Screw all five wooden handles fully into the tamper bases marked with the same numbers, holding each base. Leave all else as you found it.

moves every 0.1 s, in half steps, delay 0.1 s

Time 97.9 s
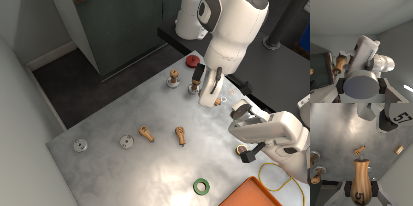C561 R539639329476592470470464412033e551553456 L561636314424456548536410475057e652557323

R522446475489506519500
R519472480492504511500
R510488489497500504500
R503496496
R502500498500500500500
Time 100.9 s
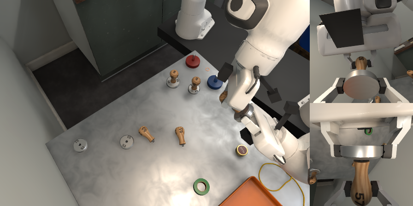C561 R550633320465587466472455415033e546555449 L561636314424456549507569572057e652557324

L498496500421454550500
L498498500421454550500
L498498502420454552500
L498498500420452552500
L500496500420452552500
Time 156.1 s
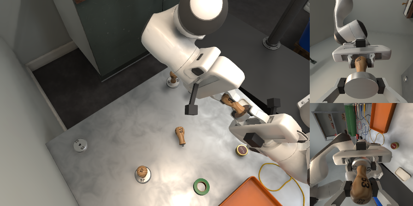C561 R554631319576543451484584551033e540556447 L561635314425455548455589513052e651557324

R502500500581546450500 L498500500417452547500
R502498500581546450500 L498498500419452548500
R502500500582544448500 L498498500419452548500
R502500500582544448500 L498500498419454550500
R502500500581544450500 L498500498419454550500
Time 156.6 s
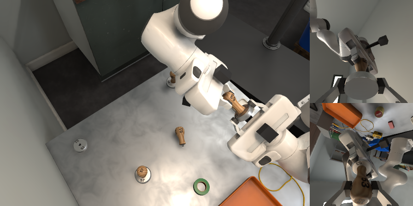C561 R554631319576544451542525587033e540556447 L561636314424456548435544437052e651557324

R502500500577542452500 L498498498423456548500
R504500503568536457512 L500498500432462543500
R502502502546524470500 L500498500456476528500
R502500500515506490500
R502500500471480518500 L498500500529518482500
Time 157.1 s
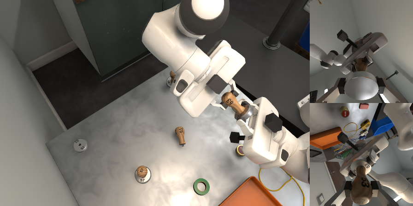C561 R554631319575544451565458563041e541556447 L561635314424456548458477412052e651557325

R500500500434460540500 L498500500564538458500
R498500500419454550500 L500498500579546450500
R498500500416454551500 L500498500581546450500
R500500500418452552500 L500498500579546450500
R498502500418452552500 L500498500580546448500
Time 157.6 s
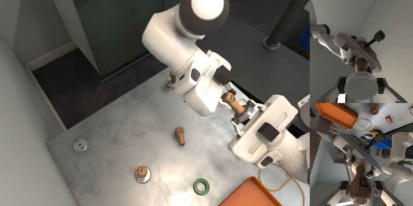C561 R554631319576544451537532587045e541556447 L561636314424456548435550444052e651557324

R500500500419454550500 L500498500582546448500
R500500500419454550500 L500500500581546450500
R500500500418454552500 L500500500579546450500
R500500500420454552500 L500498500579546450500
R500500502421454550500 L500498502581546450500
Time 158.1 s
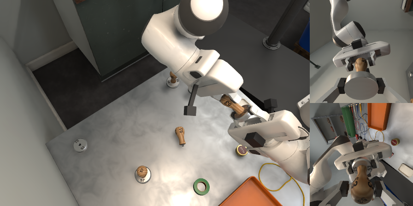C561 R554631319576544452466590528045e540556447 L561636314424456548473589538052e652557324

R500500500419454550500 L500500500582546448500
R500500500419454550500 L500500500580546448500
R502500500419454550500 L500498500579546450500
R500502500419454550500 L500498500581546450500
R500502500418454552500 L500498500581546450500
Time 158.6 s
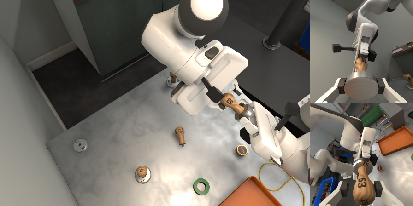C561 R554631319576544452435557449045e540556447 L561636314424457548532540586052e652557324

R500500500418454552500 L500498500581546450500
R500498502419454550500 L500500500581546450500
R500500500419454550500 L500500500579546450500
R500500500419454550500 L500500500579546450500
R500500500421454550500 L500498500582546448500
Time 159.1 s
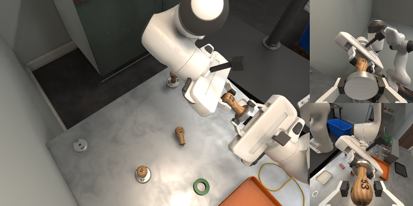C561 R554631319576544452469459414045e540556447 L561636314424456548565443550052e652557323

R498500500421456550500 L500498502582546448500
R500500500423458546500 L500498500575544453500
R500500500432462541460 L498500500566538458500
R500500500456474528460 L500500500544524472500
R500500502480488513460 L500498502522510487500
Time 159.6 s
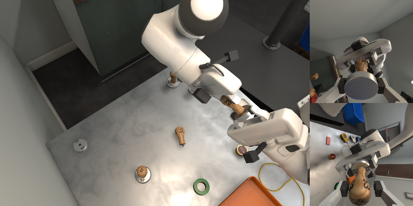C561 R554631319576544452523413457038e540556447 L561636314424456548538410479052e652557323

R500500500494496503462
hold
L500500500500502500500
hold
hold
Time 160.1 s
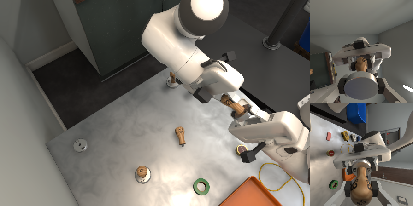C561 R554632319576544452525412459033e540556447 L561635314424456548536410475052e652557323

hold
R500498500520510487500 L500500502465480522500
R500498500538522475500 L500500502430458543500
R500498500544526472500 L500500500419454550500
R500498500544526474500 L500500500419454550500
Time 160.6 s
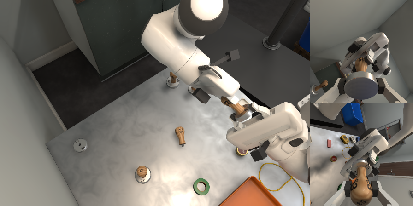C561 R554631319576544452505422437033e540556447 L561635314424456548560423524052e652557324

R500500498544524474500 L498502500421454550500
R500500500542524473500 L498500500421454550500
R500500500542526473500 L500500498419454550500
R502498500542526473500 L500498500419454550500
R500500500544524474500 L498500500421454548500
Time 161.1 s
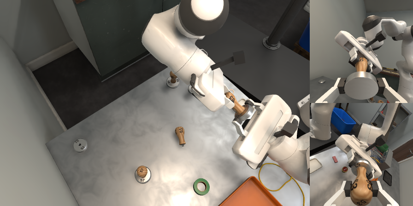C561 R554631319576544452473453416033e540556447 L561635314425456549557492582052e652557323

R500500500544524472500 L498500500421454550500
R502500500544524472500 L500500500421454550500
R502500500544524474500 L500500498421454550500
R502500502544524474500 L500498500421454550500
R502500502544524474500 L500498500421454550500
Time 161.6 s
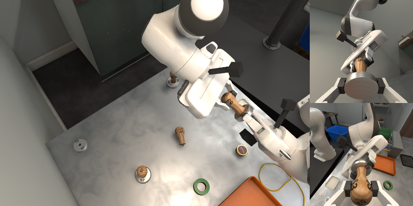C561 R554631319576544451443507418033e540556447 L561636314424456548495577563052e652557324

R502500500544524474500 L500498498419454550500
R502500500544524474500 L500500498419454550500
R500500502544522472500 L498500498421454550500
R500500502544522472500 L498500498421454550500
R502500500544524472500 L498500498421454550500
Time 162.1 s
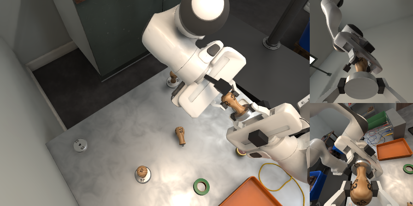C561 R554632319576544451434554447033e540556447 L561636314424456548442579480052e652557324

R504498501542524473500 L500498498421454550500
R502498500542522473500 L498500498421454550500
R502500500544524472500 L498500498421452550500
R502500500544524472500 L500500498421452548500
R504498503542524473500 L500500498421452548500
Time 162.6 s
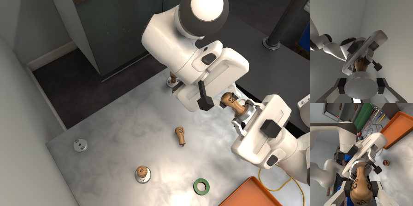C561 R554632318576544452446584492034e540556446 L561635314424456549444504417052e652557324

R502498502544524474500 L498500498419452550500
R500498500542524473500 L498500500425456548500
R500500500527514481500 L500500500454474530500
R500500500509504493500 L500500500485492510500
hold
